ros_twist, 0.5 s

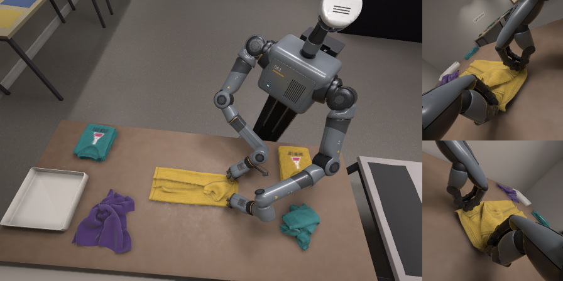R 481 71 24, 7 -4 -100, 89 -45 8, 0, tips 18 43 120, 25 59 124, 6 59 124, -13 53 121. L 585 158 24, 1 -9 -100, -23 97 -9, 0, tips 18 -44 121, 25 -58 125, 6 -57 124, -13 -52 121. Base. Camera 891 160 1085, -41 -28 -87, -67 74 7

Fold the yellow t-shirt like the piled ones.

right_twist: {linear: {x: 0.000, y: -0.001, z: 0.100}, angular: {x: 0.00, y: 0.00, z: 0.00}}
right_gripper: {position: 0.000}
right_thumb: {thumb_x: -0.001, thumb_y: 0.002, thumb_z: 0.000}
right_index: {index_x: 0.000, index_y: -0.004, index_z: -0.002}
right_middle: {middle_x: 0.000, middle_y: -0.003, middle_z: -0.001}
right_ring: {ring_x: 0.000, ring_y: 0.000, ring_z: 0.000}
left_twist: {linear: {x: 0.000, y: 0.000, z: 0.099}, angular: {x: 0.00, y: 0.00, z: 0.00}}
left_gripper: {position: 0.000}
left_thumb: {thumb_x: 0.000, thumb_y: 0.000, thumb_z: 0.000}
left_index: {index_x: 0.000, index_y: 0.000, index_z: 0.000}
left_middle: {middle_x: 0.000, middle_y: 0.002, middle_z: 0.000}
left_ring: {ring_x: 0.000, ring_y: 0.002, ring_z: 0.000}
cmd_vel: {linear: {x: 0.000, y: 0.000}, angular: {z: 0.000}}
